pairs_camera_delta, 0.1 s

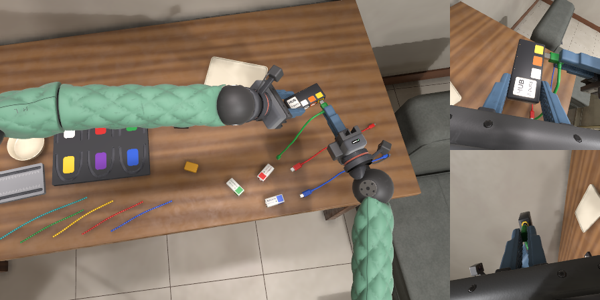R 255 -93 906, -39 -86 33, 11 32 94, 9. L 172 -116 917, 74 -10 67, 44 82 -36, 43. Camera 1107, -1 -33 -94

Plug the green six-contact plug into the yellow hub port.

R: position x=+0 y=+0 z=+0 grip=-9 | L: position x=+0 y=+0 z=+0 grip=-10
